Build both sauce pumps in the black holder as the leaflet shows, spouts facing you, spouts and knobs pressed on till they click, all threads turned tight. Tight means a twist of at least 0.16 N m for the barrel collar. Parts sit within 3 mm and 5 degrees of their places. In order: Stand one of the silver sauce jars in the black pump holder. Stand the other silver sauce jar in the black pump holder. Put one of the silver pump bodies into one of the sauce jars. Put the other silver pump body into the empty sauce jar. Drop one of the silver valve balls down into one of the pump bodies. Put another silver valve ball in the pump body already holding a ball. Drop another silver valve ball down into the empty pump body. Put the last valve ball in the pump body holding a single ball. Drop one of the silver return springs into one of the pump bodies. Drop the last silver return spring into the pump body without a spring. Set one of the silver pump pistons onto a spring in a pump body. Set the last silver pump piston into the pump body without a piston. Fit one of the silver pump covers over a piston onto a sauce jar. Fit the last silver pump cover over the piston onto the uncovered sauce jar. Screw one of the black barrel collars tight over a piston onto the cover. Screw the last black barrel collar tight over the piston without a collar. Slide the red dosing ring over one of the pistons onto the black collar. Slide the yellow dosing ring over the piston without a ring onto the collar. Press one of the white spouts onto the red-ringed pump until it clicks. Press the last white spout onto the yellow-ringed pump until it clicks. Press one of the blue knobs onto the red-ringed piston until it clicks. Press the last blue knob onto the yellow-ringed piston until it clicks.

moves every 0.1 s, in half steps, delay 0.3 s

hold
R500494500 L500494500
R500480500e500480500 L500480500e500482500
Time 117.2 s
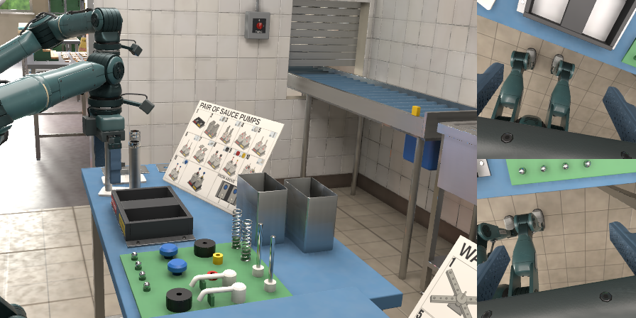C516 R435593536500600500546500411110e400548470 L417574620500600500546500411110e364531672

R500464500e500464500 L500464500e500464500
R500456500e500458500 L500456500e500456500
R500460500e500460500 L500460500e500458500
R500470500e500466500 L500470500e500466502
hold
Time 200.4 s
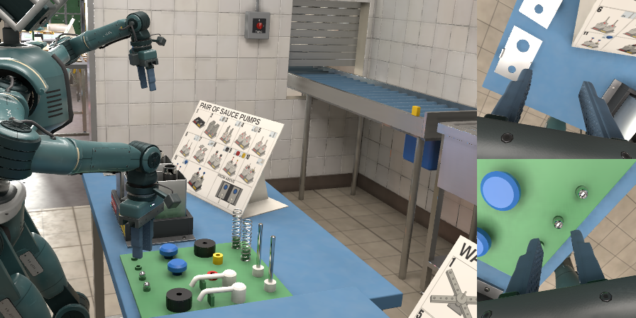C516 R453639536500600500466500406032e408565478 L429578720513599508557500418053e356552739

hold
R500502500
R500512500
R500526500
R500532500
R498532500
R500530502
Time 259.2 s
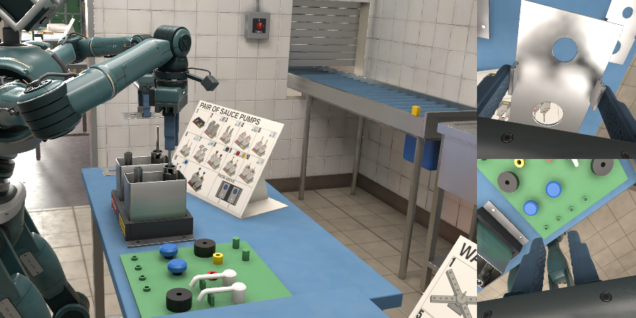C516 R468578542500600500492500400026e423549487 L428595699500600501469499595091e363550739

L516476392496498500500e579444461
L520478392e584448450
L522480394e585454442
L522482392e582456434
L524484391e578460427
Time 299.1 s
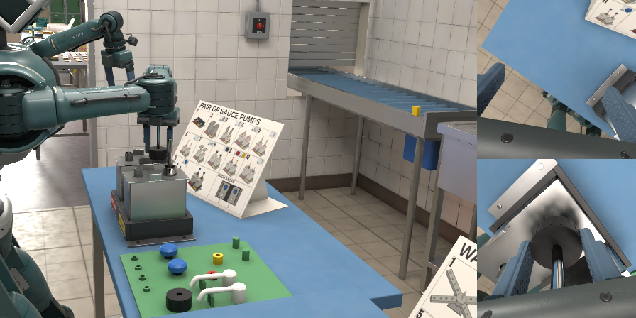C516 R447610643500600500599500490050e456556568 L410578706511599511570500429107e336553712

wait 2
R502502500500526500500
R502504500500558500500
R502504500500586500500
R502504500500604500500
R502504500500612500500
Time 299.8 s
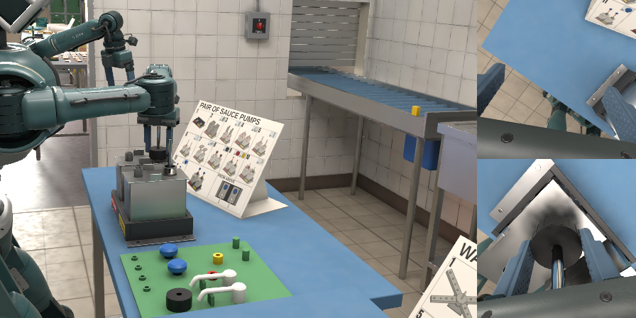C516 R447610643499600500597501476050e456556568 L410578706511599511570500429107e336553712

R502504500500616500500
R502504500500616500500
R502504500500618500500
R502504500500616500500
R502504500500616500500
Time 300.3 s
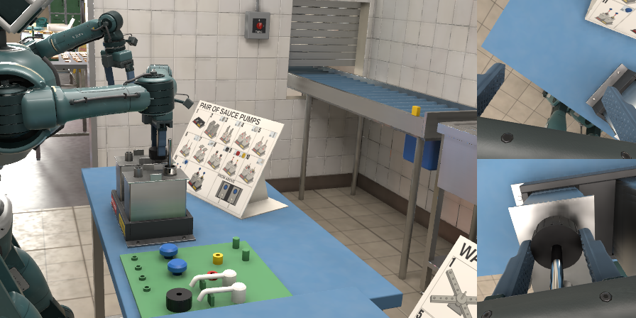C516 R447611643500600500533500405050e455555568 L410578706511599511570500429107e336553712

R502504500500616498500
R500504502500616498500
R502504502500616498500
R502504502502616500500
R502504502502616498500
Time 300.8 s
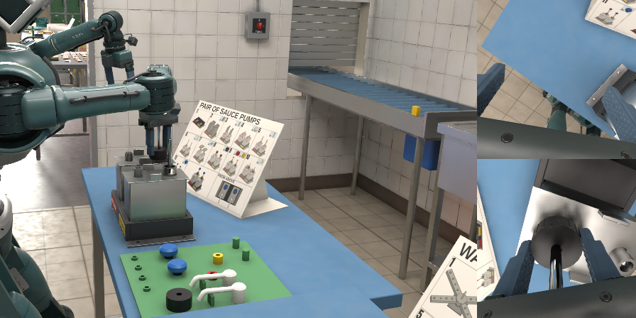C516 R447611643500600499431499428050e455554568 L410578706511599511570500429107e336553712

R502504502500616498500
R502504502500616498500
R502504502500616498500
R502504502500616500500
R502504502500616500500
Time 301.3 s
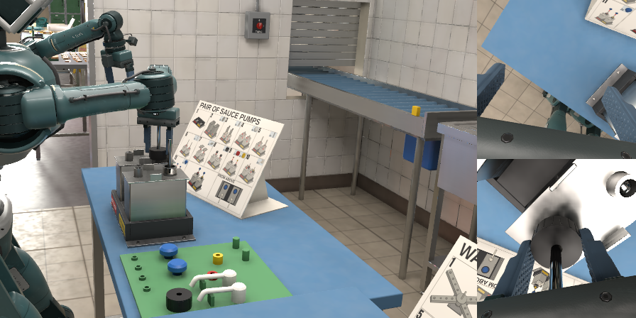C516 R447611643499600500404499528050e455553568 L410578706511599511570500429107e336553712

R502504500500616500500
R502504500500616500500
R502504500500616500500
R502504502500616500500
R502504502500616500500
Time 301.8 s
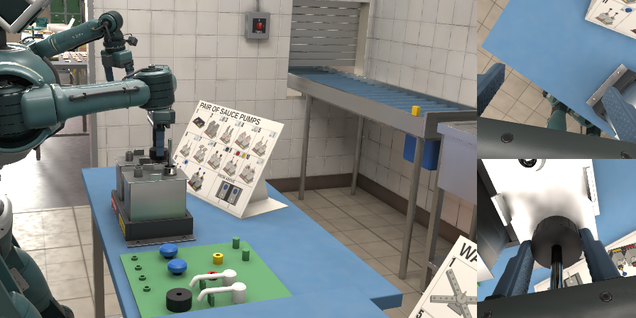C516 R447611643500600500480500598050e455552568 L410578706511599511570500429107e336553712

R502504500500614498500
R502504500500596498500
R504504500500570500510
R504504500500538500500
R502502500500514500500
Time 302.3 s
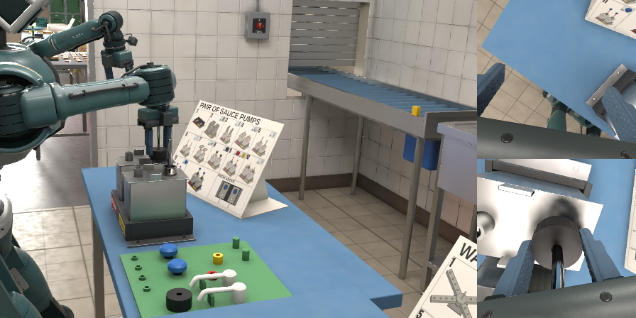C516 R447611643500600500576500565050e455550568 L410578706511599511570500429107e336553712

hold
R498500500500496498500
R500500500500476498500
R500500500500450500500
R500500500500424502500
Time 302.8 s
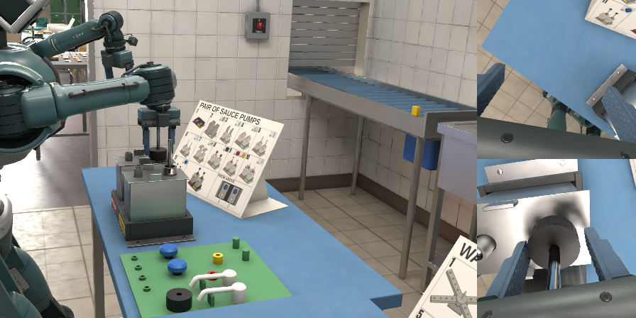C516 R447611643500600500590500544060e455550568 L410578706511599511570500429107e336553712

R500500500500406500500
R500500500500398500500
R500500500500398500500
R500498500500396500500
R500498500500396500500
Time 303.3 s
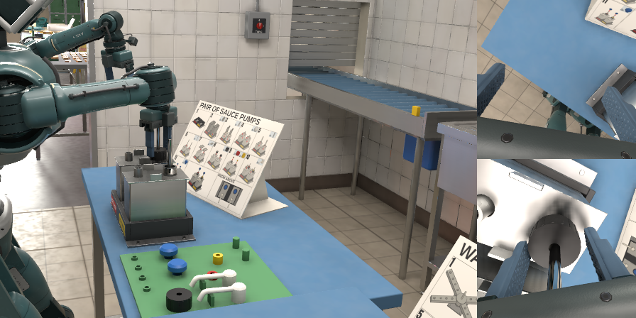C516 R447611643500600500545500589060e455551568 L410578706511599511570500429107e336553712

R500500500500396500500
R500500500502396500500
R500500500502396500500
R500500500500396500500
R500500500500396500500
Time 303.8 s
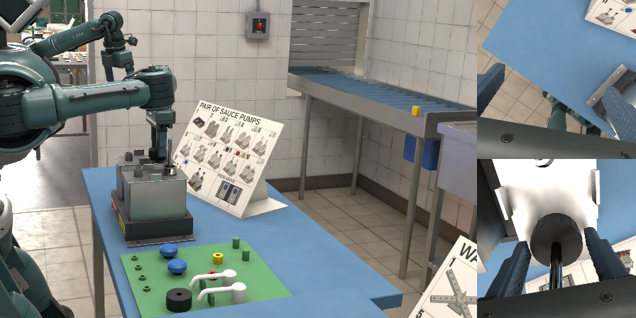C516 R447611643500600500451500587060e455552568 L410578706511599511570500429107e336553712

R500500500500396500500
R500500500500398500500
R500498500500396500500
R500498500500396500500
R500500500500400500500
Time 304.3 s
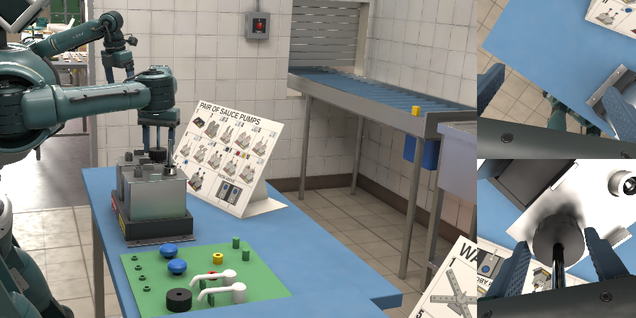C516 R447611643500600500400500507060e456553568 L410578706511599511570500429107e336553712

R500500500500416500500
R500500500500438500486
R500500500500466500500
hold
hold
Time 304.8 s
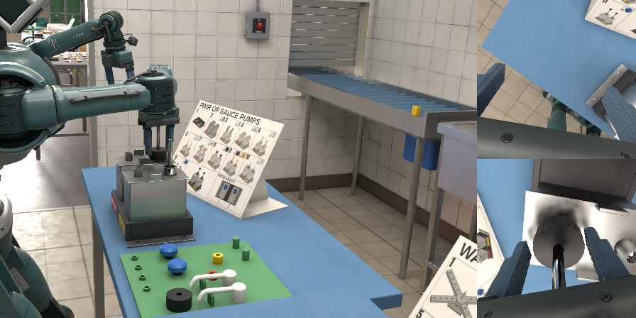C516 R447611643500600500431500427060e456554568 L410578706511599511570500429107e336553712

R500500502500504500500
R500502502500526500493
R500504500500552500500
R502504500500576500504
R502504502500598500500
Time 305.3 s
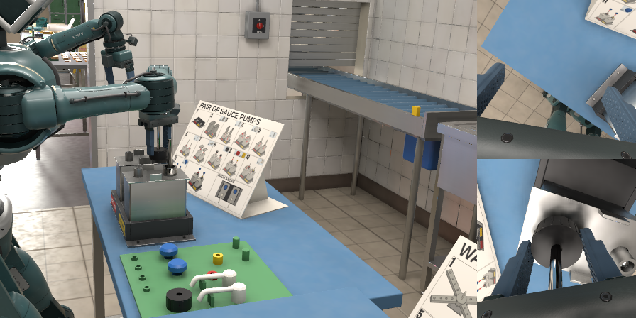C516 R447611643500600500436500423051e455554568 L410578706511599511570500429107e336553712

R502504502500606500500
R500504502502608498500
R502504502502608498500
R502504502500608500500
R502504502500608500500
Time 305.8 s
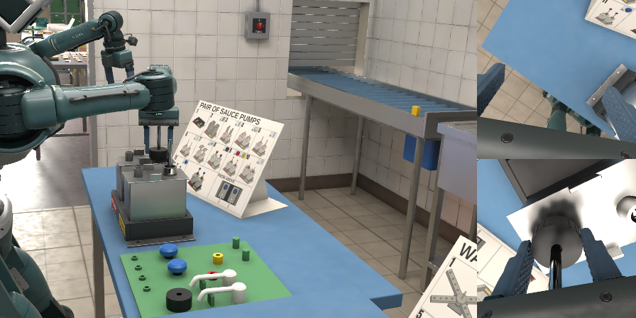C516 R447611643499600499400499494051e455554568 L410578706511599511570500429107e336553712

R502504500500608498500
R502504500500608500500
R504504500500608500500
R502504502500610500500
R502504500502610500500
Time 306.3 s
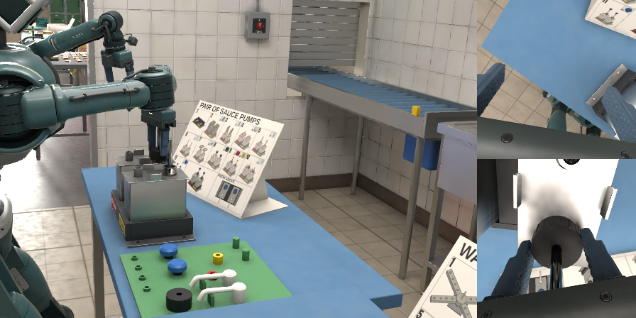C516 R447611643500600500442500582051e455553568 L410578706511599511570500429107e336553712

R502504500502608498500
R504504500502604500500
R504504502500588500500
R506504501500566500500
R504504500500536498500
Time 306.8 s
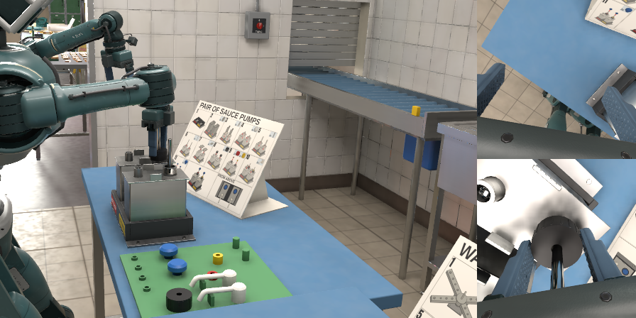C516 R446611643500600500539500592051e455551568 L410578706511599511570500429107e336553712

R504504500502514498500
hold
hold
R506504499500514500500
R506504499500530498500
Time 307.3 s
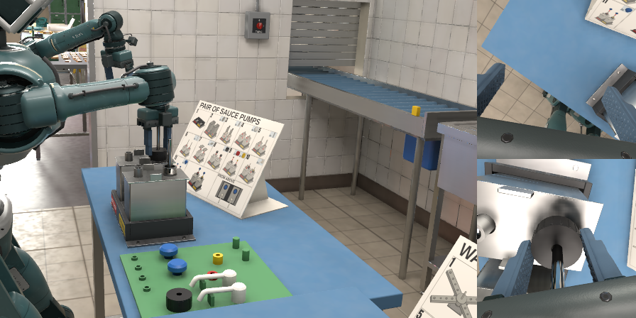C516 R446611643500600500572501569051e455550568 L410578706511599511570500429107e336553712

R504504500502536498500
R504504498502534498500
R506504499500522498500
hold
hold
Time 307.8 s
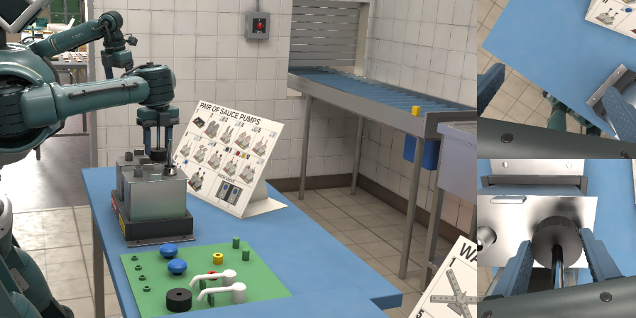C516 R446611643499600500584500554051e455550568 L410578706511599511570500429107e336553712

hold
R500500500500500500500
hold
hold
hold
R502500500500500500515
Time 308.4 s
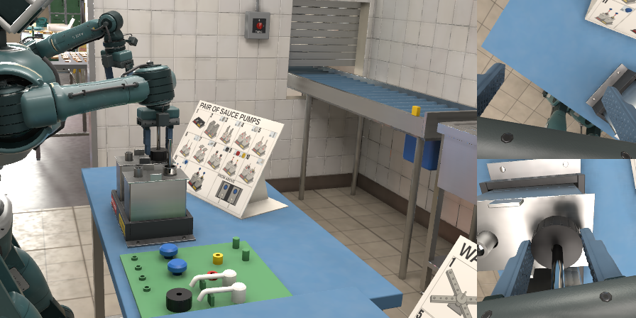C516 R446611643500600500587500549051e455550568 L410579706511599511570500429107e336553712

hold
hold
hold
hold
R500486500500502500500
R502466500
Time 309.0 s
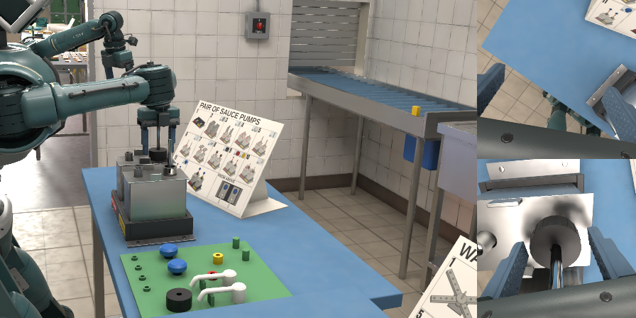C516 R447611643500600500587500549066e455550568 L410578706511599511570500429107e336553712

R505444489500498500500
R508430475500490500506
R518438450500480500500
R529460423500470500500
R536486406500464500500
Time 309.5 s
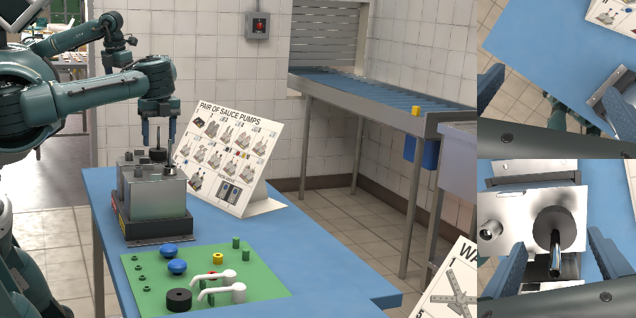C516 R448602642500600500587500549066e455546567 L410579706511599511570500429107e336553712

R539504400500462500500
R539516400500462500500
R539522402498462500500
R539528404498462500500
R539530404498462500500
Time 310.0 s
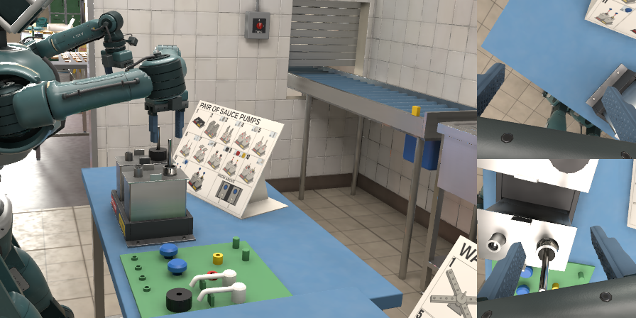C516 R456596619500600501568499573072e463542546 L410579706511599511570500429107e336553712

R539534404498462500500
R537534404500462500500
R536536406500464500500
R534538405498464500500
R530540405498462500500
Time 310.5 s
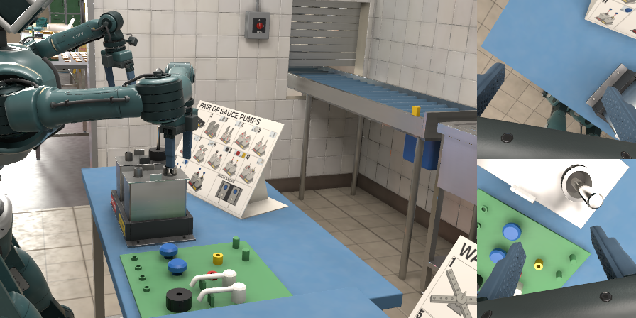C516 R467604592500600500537500593072e465548519 L410578706511599511570500429107e336553712

R528540405500462500500
R523542403500464500500
R521540404500464498500e457512424
R517542402500464500500
R513542402498464500500
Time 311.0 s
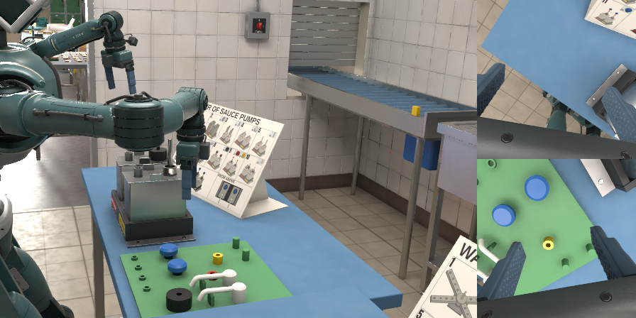C516 R476614566500600501503499600072e459555495 L410579706511599511570500429107e336553712

R509544403498464500500
R503544403500464500500
R497544400500464498500
R493542402500464498500
R490542407500466500500
